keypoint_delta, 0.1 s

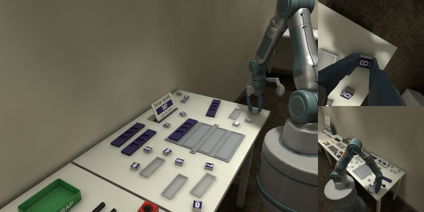R 549 654 1282, 13 99 -6, 92 -14 -37, 30. Base. Camera 678, 0 44 90, 100 1 0

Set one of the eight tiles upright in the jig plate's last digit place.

R492475497508498496490502503 B500500500
